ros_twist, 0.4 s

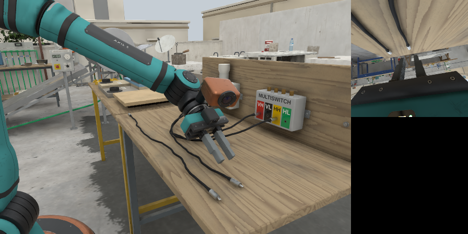R 671 -104 60, 37 -70 -62, 88 47 -1, 24. Camera 525 -599 317, 6 95 -30, 100 -8 -3

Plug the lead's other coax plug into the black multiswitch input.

twist: {linear: {x: 0.014, y: -0.019, z: -0.071}, angular: {x: 0.01, y: -0.03, z: 0.02}}
gripper: {position: 0.024}
